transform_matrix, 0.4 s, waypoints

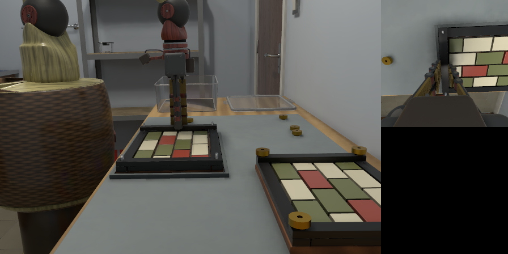R 358 -244 60, 1 -1 -100, -31 -95 0, 20. Camera 140 -1132 268, 26 93 -24, 96 -28 -3
matrix: 0.951 -0.310 0.005 0.358 -0.310 -0.951 -0.005 -0.244 0.007 0.003 -1.000 0.060; gripper: 0.020

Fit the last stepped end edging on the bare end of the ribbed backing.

matrix: 0.951 -0.310 0.004 0.358 -0.310 -0.951 -0.004 -0.243 0.005 0.003 -1.000 0.058; gripper: 0.030
